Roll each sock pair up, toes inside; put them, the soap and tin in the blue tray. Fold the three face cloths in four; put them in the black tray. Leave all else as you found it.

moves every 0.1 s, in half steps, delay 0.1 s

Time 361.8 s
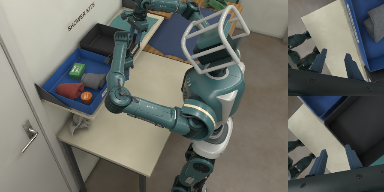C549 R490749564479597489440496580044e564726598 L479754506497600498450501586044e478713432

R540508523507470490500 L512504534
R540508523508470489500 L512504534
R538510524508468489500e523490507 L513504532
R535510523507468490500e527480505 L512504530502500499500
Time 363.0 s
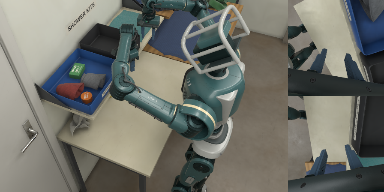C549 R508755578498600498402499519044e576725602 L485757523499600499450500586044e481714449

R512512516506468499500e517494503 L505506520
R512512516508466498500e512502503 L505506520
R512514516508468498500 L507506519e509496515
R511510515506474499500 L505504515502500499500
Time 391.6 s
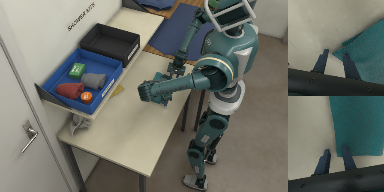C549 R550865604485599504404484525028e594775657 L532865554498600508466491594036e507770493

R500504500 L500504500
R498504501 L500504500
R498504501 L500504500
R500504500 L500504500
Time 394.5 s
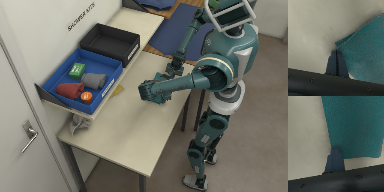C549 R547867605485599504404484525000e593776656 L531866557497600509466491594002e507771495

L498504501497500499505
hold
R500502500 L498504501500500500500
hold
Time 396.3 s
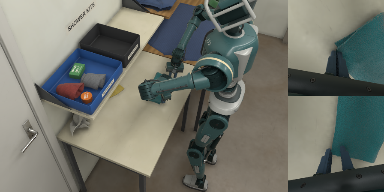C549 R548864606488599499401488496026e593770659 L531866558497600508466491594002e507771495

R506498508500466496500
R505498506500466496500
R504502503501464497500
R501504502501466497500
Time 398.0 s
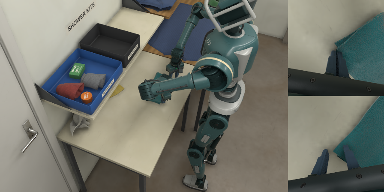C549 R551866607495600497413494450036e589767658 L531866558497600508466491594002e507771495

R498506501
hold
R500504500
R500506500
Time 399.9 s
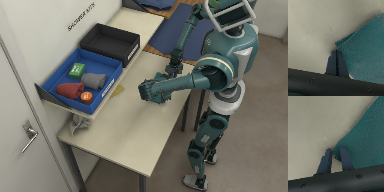C549 R550867607494600497413494450021e589767657 L531866558497600508466491594002e507771495

R500504500
R500504500499500498496
R498506501499500498500
R498506501500500500497
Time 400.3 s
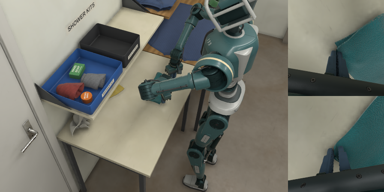C549 R549867606494600497413493450013e588768657 L531866558497600509466491594002e507771495

hold
R500504500501500497497
hold
R500506500502500499497
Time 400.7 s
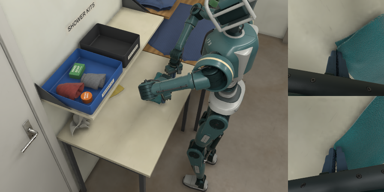C549 R549867606494600497414493450005e588768657 L531866558497600509466491594002e507771495

R497506499500500500500
hold
R500504500
hold
R500504500499500498505
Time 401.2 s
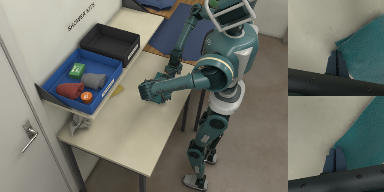C549 R548867606494600497414494450003e587768656 L531866558497600509466491594002e507771495

hold
hold
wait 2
R496494502501504502500 L496494500
R495482503502506504500 L492484502501498502500
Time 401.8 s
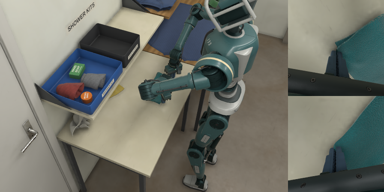C549 R548867606495600497414494450004e587768656 L531866558497600509466491594002e507771495

R489468505504506505500 L487470504503498505500
R484458508503506507500 L483460506502498508500
R477456511504506509500 L476458509503500510500
R473458513504502509500 L470460512504500509500
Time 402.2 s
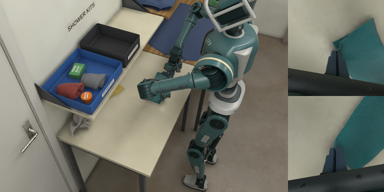C549 R547862607492600499412492453003e588765658 L529861558495599510466489593002e506767494

R470460512504500509500 L469462515504500509500
R470462512504500509500 L468462513504500509500
R477470511503500507500 L475468512503500507500
R484478508503500505500 L482478509503500505500
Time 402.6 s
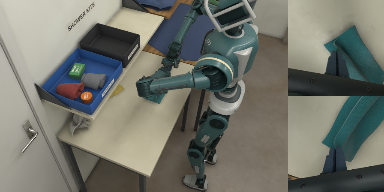C549 R540852609484599502412487454003e589760660 L522852561487598512467484593002e504762493

R491488504 L489488505
hold
hold
hold
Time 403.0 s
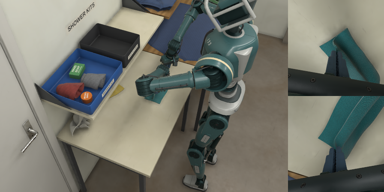C549 R538849611482598503412486454003e589758660 L520848562485598514467482593002e504760493

hold
hold
L502502499
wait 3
R493494503502500504500 L491494504502500504500
R486488507503500505500 L482488509503500505500
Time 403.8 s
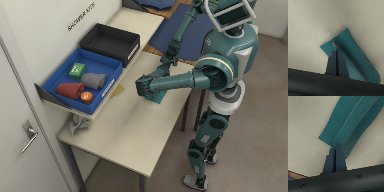C549 R538849611482598503412486454003e589758660 L520849562485598514467482593002e504760493

R475480512503500507500 L473480513504500509500
R468474517505500511500 L465476515505500511500
R467472518505500511500 L461472516505500511500
R467476518505500511500 L459474517505500511500
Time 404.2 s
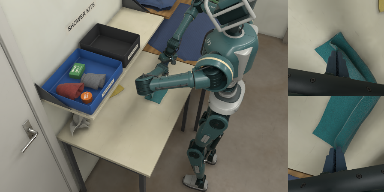C549 R533845613477597506413482453003e589756661 L515845564479596516469478592002e503758493

R463480520506500513500 L459480517506500513500
R460486519506500513500e496490500 L456486519506500513500
R459492520503500512500e491492495 L456492519507500510500e499492507
R459496520503500512500 L456496519507500510500
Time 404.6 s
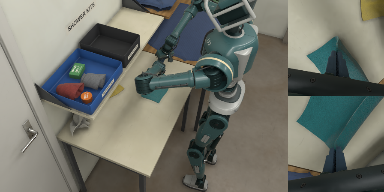C549 R525840617469594510415477453003e588754661 L506840568471594520471472591002e503756493

R468498517504500509500 L463498515504500509500
R477498513503500507500 L475498512503500507500
R487498506 L487498506
L496500502501500502500
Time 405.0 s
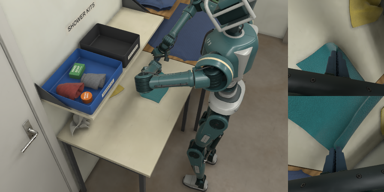C549 R519840620463592512417473452003e587754660 L499840571466591522472467590002e503755494

R500500500
hold
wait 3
R507500497 L507500497
R516502492 L516502492
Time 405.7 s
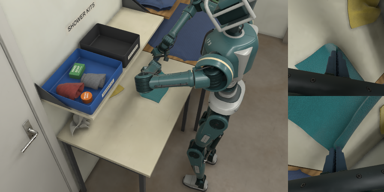C549 R518840621462592512417472452003e587754660 L498840571465591523473466590002e503755494

R530504488499500498500 L527504487499500498500
R537506485 L534506484
R539510484498500496500 L538510482499500498500
R536514483 L538512482499500498500
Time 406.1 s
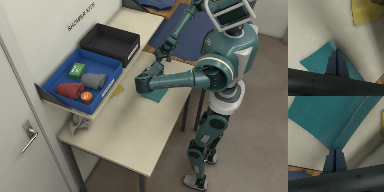C549 R523840618463592512417473452003e589755661 L503840569465591523472467590002e503756493

R534518484 L534518484498500496500
R532522484499502498500 L531524485
R532526487 L531526485
R529528486499500498500 L529526486499500498500
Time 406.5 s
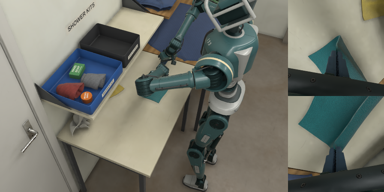C549 R531844615464593511416474452003e590758661 L510844566467592522472468591002e504759492

R527530487499500498500 L527530487
R523532489499500498500 L523534489499500498500
R520536491499500498500 L522536490499500498500
R518538491499500498500 L518536491499500498500e505520506
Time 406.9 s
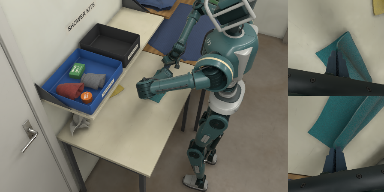C549 R537850612466593511416475453003e591762661 L516851563468592521471469591002e505764492

R516538492498500496500e497518493 L514538493499500498500e506518508
R513538494e497516493 L514538493498500496500
R509532496499500498500 L511532495
R507524497499500498500 L505524497
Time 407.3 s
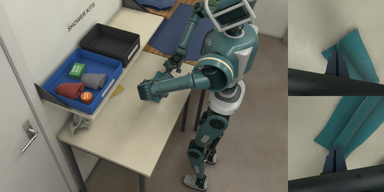C549 R540859611468594510415476453003e591767659 L520859561470593520471471591002e506769493

R504512498 L504512498
hold
hold
hold
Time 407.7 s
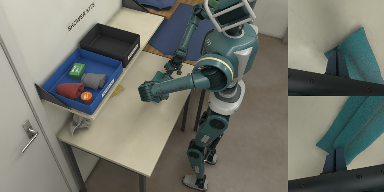C549 R541862610468594510415477453003e591769658 L520862561470593520471471591002e507771494

hold
hold
L498498501
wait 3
R504500498
R508500498 L498502501
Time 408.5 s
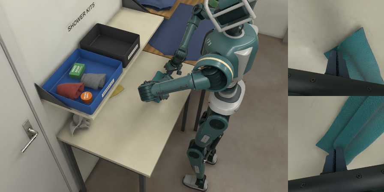C549 R541862610468594510415477453003e591769658 L520862561470593520471471591002e507771494

R513502498
R514502498 L500502500
R513502496 L502502499
R512502497
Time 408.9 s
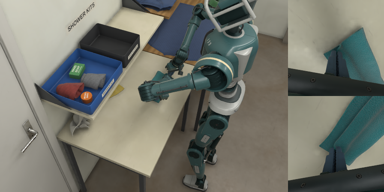C549 R543862610468594510415477453003e592769659 L520862561470593520471471591002e507771494

hold
hold
L500500500499500498500
hold
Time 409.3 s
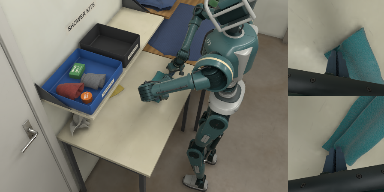C549 R545862609468594510415477453003e593770659 L520862561470593520471471591002e507771494

hold
R500500500500500500531 L500500500500500500540
L500500500500500500540
L500500500500500500538
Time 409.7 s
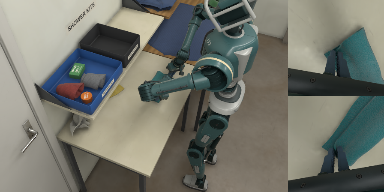C549 R545862609469594510415477453014e593770659 L520862561471594520470472591010e507771494

hold
hold
hold
hold
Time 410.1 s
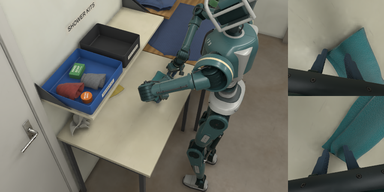C549 R545862609469594510415477453034e593770659 L520862561471594520470472591043e507771494

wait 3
R504488500 L504490498
R512476501 L508478494500502500500
R516466510498496496500 L505470491497508499500
R518464520497494493500 L498470492494516496500
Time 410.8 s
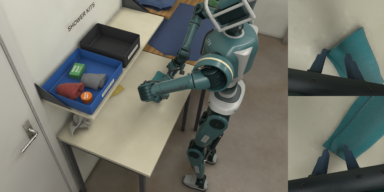C549 R545861609468594510415477453034e594768660 L521861561471594520471471591043e507770493

R516468528497492490500 L492476497490524494500
R512474530497490488500 L487484502489528492500
R508476531497488488500 L486488502489530492500
R509476533497488488500 L486488502488530493500
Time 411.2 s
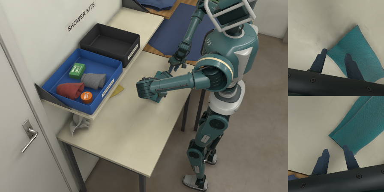C549 R549854614473596507416480449034e598760665 L520855559477595519482477596043e504762492

R510476535498490487500e515462513 L486488502488530493500
R511478537498490487500e514462511 L485492505489530492500
R513480540498488487500 L485496505491530491500
R515480541498488487500e530480512 L487500506493530490500
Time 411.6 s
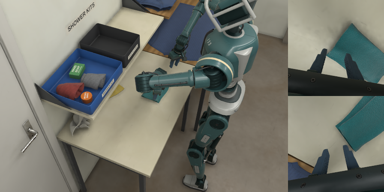C549 R551848621482598503419487443034e602752668 L517853560486598515503486599043e503755495

R516480543498488487500e537490513 L487504506494530492500e501504502
R515480546498486487500 L488504508496532491500e502510499
R515482546498486487500 L487506506496532491500
R516482543501488488500 L488506508496530491500
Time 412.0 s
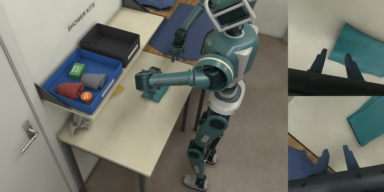C549 R555844631492600500424494435034e609748670 L514853561497599511527490596043e503755496

R514486538500490491500 L489504505495524494500
R510490526498492492500 L491502504497518495500
R506494513500496496500 L496500502499510498500
R502498504 L500500500500504500500
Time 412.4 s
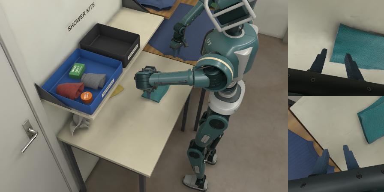C549 R557841639498600499429498430034e613745672 L512854563503600508543491590043e503755498

hold
hold
L498512501500498500500
L496524502
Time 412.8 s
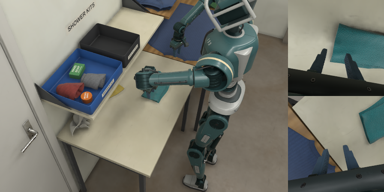C549 R558840640500600499430499429034e613745672 L512854563504600508545491589043e503755498

L495538503500496500500
L494546501498496501500
L494542501498496501500
L496530502
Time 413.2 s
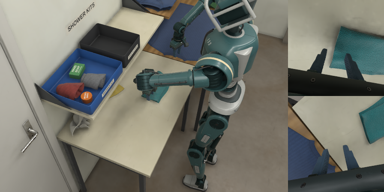C549 R558840640500600499430499429034e613745672 L511860563504600508543491590043e504760500

L498516501
hold
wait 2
L500502500
hold
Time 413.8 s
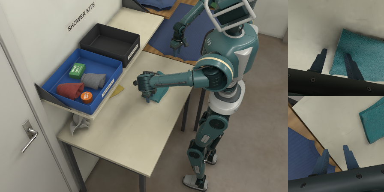C549 R558840640500600499430499429034e613745672 L510865563503600508542492590043e505763501

L500504500
L500504500
hold
L500504500
hold
hold
L500504500
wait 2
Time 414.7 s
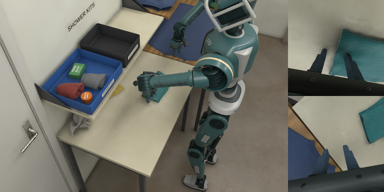C549 R558840640500600499430499429034e613745672 L510866563503600508542491590043e505763502

hold
L500504500500498500496
L501504502
L501504502500500500496
hold
L500504500498500501496
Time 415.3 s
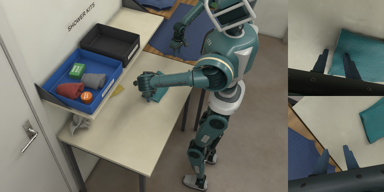C549 R558840640500600499430499429034e613745672 L510866564504600508542491590036e505763502

L503504501
L503504501498500501496
hold
L501504502499500498496
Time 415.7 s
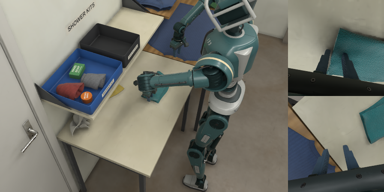C549 R558840640500600499430499429034e613745672 L511866564503600508542491590028e505763502

hold
L501504502498500501496
hold
L501504502500500500496
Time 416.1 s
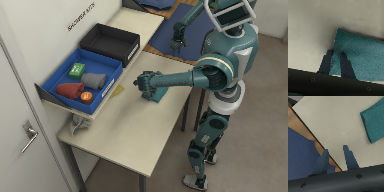C549 R558840640500600499430499429034e613745672 L511866565504600508542491590021e505764503

hold
L503506501500500500496
L504504503
L504504503498500501496
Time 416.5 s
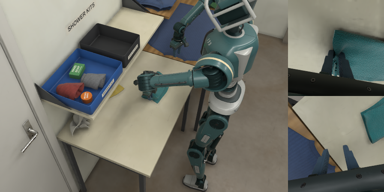C549 R558840640500600499430499429034e613745672 L511866565504600508542491590014e506764503

hold
L501504502500500500497
L502504504
hold
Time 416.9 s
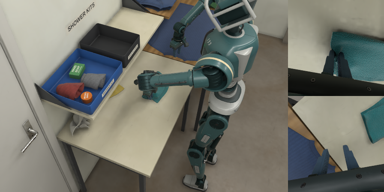C549 R558840640500600499430499429034e613745672 L511866566503600508542491590010e506764503

hold
L501504502499500498497
L501504502499500498505
L503504501500500500505
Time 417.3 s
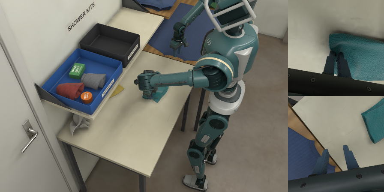C549 R558840640500600499430499429034e613745672 L511865566504600508542491590008e506764504

hold
hold
L500504500
hold
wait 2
